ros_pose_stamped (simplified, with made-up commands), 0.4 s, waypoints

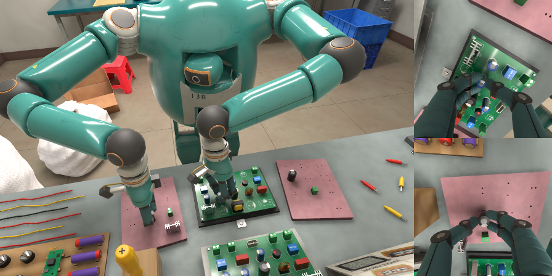R 453 -230 47, -1 -1 -100, -100 -9 1, 12, tips 0 -16 145, 12 13 146, -12 14 146. L 430 -43 43, 5 4 -100, -89 -45 -6, 3, tips 0 11 144, 12 -9 146, -12 -10 146. Base. Camera 808 -127 594, -73 11 -67, 19 98 -4
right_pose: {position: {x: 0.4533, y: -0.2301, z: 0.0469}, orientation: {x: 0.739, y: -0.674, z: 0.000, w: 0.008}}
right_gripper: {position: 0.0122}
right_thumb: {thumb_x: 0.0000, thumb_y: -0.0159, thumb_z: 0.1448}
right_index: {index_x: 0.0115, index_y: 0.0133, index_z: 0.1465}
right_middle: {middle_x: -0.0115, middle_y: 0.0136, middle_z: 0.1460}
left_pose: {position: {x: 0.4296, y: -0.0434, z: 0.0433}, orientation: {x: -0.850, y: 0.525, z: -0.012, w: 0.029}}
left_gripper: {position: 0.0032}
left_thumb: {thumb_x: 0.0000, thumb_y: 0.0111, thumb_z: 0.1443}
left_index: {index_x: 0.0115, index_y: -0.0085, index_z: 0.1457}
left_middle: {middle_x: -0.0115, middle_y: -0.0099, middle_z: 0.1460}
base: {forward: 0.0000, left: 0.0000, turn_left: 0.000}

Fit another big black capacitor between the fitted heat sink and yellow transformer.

right_pose: {position: {x: 0.4536, y: -0.2293, z: 0.0585}, orientation: {x: 0.739, y: -0.674, z: 0.000, w: 0.008}}
right_gripper: {position: 0.0000}
right_thumb: {thumb_x: 0.0000, thumb_y: -0.0046, thumb_z: 0.1399}
right_index: {index_x: 0.0115, index_y: 0.0022, index_z: 0.1425}
right_middle: {middle_x: -0.0115, middle_y: 0.0054, middle_z: 0.1431}
left_pose: {position: {x: 0.4297, y: -0.0434, z: 0.0433}, orientation: {x: -0.850, y: 0.525, z: -0.012, w: 0.029}}
left_gripper: {position: 0.0024}
left_thumb: {thumb_x: 0.0000, thumb_y: 0.0122, thumb_z: 0.1444}
left_index: {index_x: 0.0115, index_y: -0.0095, index_z: 0.1457}
left_middle: {middle_x: -0.0115, middle_y: -0.0109, middle_z: 0.1461}
base: {forward: 0.0000, left: 0.0001, turn_left: 0.000}
